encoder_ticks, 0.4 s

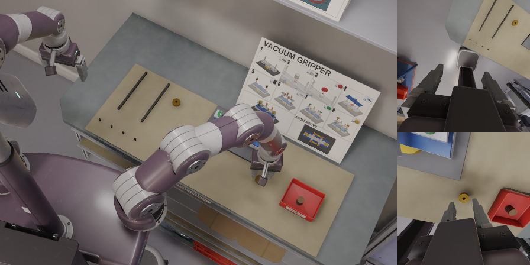R joints 44 53 35 68 0 25 -54, 367 -487 70, -1 1 -100, 17 -99 -1, 41. L joints -8 1 28 102 0 49 7, 397 141 370, 0 0 -100, 0 -100 0, 94. Torso joints 920. Base. Camera -349 -407 1627, 46 9 -88, 25 -97 3
2551,2654,2447,2818,2052,2328,1432,41,1961,2056,2369,3207,2052,2604,2132,94,920,0,0,2048

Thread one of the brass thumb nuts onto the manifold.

2552,2681,2448,2802,2053,2313,1356,41,1961,2056,2369,3208,2051,2604,2132,94,920,0,0,2048
